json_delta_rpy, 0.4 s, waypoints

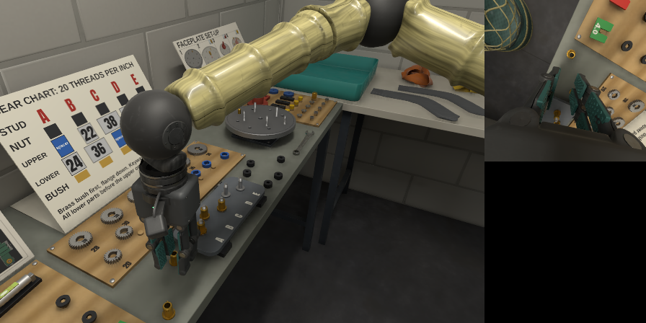R 669 163 93, 0 -1 -100, 93 36 -1, 29. Camera 356 402 509, 51 -67 -53, -79 -61 1

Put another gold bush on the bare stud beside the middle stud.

{"arm": {"position": {"x": -14.7, "y": 41.0, "z": -38.3}, "rotation": {"roll": 0.5, "pitch": 0.0, "yaw": 9.0}}}
